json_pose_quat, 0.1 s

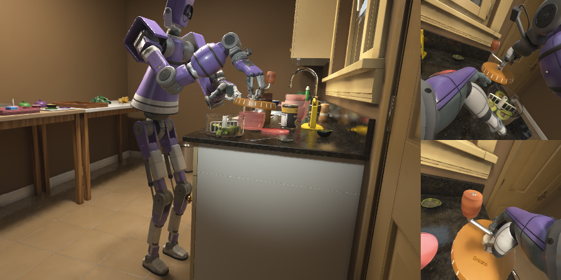R 607 -216 1074, 7 16 -98, 89 -46 -1, 21, tips 15 30 123, 23 67 126, 5 65 125, -10 43 56. L 430 -142 1052, 11 -84 -53, -99 -13 0, 96, tips 15 12 123, 24 -106 124, 6 -107 125, -10 -40 66. Base. Camera 1007 -1224 1099, -50 85 -19, 86 51 4
{"right": {"position": [0.607, -0.216, 1.074], "rotation": [0.052, -0.850, -0.519, -0.072], "gripper": 0.021, "thumb": [0.015, 0.030, 0.123], "index": [0.023, 0.067, 0.126], "middle": [0.005, 0.065, 0.125], "ring": [-0.010, 0.043, 0.056]}, "left": {"position": [0.430, -0.142, 1.052], "rotation": [0.320, 0.658, -0.576, 0.365], "gripper": 0.096, "thumb": [0.015, 0.012, 0.123], "index": [0.024, -0.106, 0.124], "middle": [0.006, -0.107, 0.125], "ring": [-0.010, -0.040, 0.066]}, "base": [0.000, 0.000, 0.000]}

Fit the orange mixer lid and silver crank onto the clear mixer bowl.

{"right": {"position": [0.570, -0.233, 1.072], "rotation": [0.059, -0.848, -0.519, -0.084], "gripper": 0.006, "thumb": [0.020, 0.068, 0.105], "index": [0.020, 0.043, 0.117], "middle": [0.005, 0.047, 0.116]}, "left": {"position": [0.430, -0.141, 1.052], "rotation": [0.320, 0.658, -0.575, 0.366], "thumb": [0.015, 0.013, 0.123]}}
